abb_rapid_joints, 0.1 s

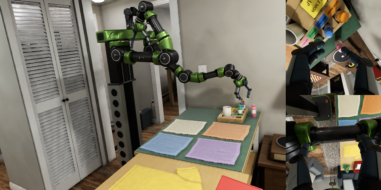R joints 2 77 131 1 112 -2, 261 -208 1442, 0 0 -100, 100 0 0, 126, tips 0 -75 146, 12 74 147, -12 74 147. L joints 0 45 57 -28 -63 -134, 808 279 972, 16 0 -99, 76 64 12, 42, tips 0 29 145, 12 -30 146, -12 -30 146. Torso joints 648. Base. Camera 1072 -1461 1437, -54 81 -22, 84 53 -12
T_ROB_R: MoveAbsJ [2.0,76.8,131.3,0.8,112.0,-1.6], vmax, fine, tool0;
T_ROB_R: g_MoveTo 126.1;
T_ROB_R: Set_thumb [0.0,-74.9,145.6];
T_ROB_R: Set_index [11.5,73.6,146.7];
T_ROB_R: Set_middle [-11.5,73.6,146.7];
T_ROB_L: MoveAbsJ [-0.3,45.1,57.2,-28.5,-63.2,-133.7], vmax, fine, tool0;
T_ROB_L: g_MoveTo 42.0;
T_ROB_L: Set_thumb [0.0,29.0,145.2];
T_ROB_L: Set_index [11.5,-29.9,146.4];
T_ROB_L: Set_middle [-11.5,-30.4,146.4];
Set_torso [647.7];
Set_base [0.0,0.0,0.0];

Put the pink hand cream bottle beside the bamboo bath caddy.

T_ROB_L: MoveAbsJ [-0.2,45.7,55.8,-27.2,-60.4,-135.5], vmax, fine, tool0;
T_ROB_L: g_MoveTo 37.7;
T_ROB_L: Set_thumb [0.0,26.2,144.7];
T_ROB_L: Set_index [11.5,-27.9,146.0];
T_ROB_L: Set_middle [-11.5,-28.1,145.9];
Set_base [-0.1,0.0,0.0];
